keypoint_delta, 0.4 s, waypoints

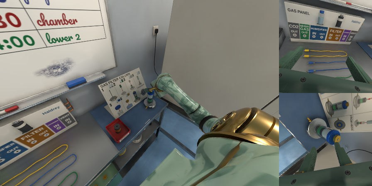R 111 436 525, -10 82 57, -51 -53 68, 45. L -514 447 -83, -47 31 82, 87 0 50, 110. Base. Head -37 40. Camera 658, 0 64 77, 100 0 0

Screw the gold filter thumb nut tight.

R503505479497493519498485513 L500500500 B500500500
